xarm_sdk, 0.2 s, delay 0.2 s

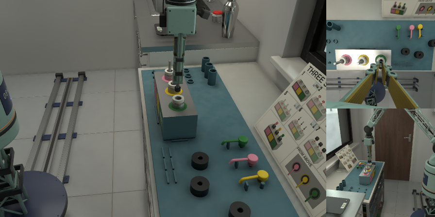R 729 -294 240, 0 0 -100, -32 -95 0, 10. Base. Camera 413 -1088 716, 26 77 -58, 95 -31 0
arm.set_servo_cartesian([729.0, -294.0, 240.0, 179.9, 0.0, -19.0])
arm.set_gripper_position(51)
base.move(0.0, 0.0, 0.0)

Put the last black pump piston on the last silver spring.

arm.set_servo_cartesian([731.3, -296.4, 213.5, 180.1, 0.0, -18.9])
arm.set_gripper_position(0)
base.move(0.0, 0.1, 0.0)
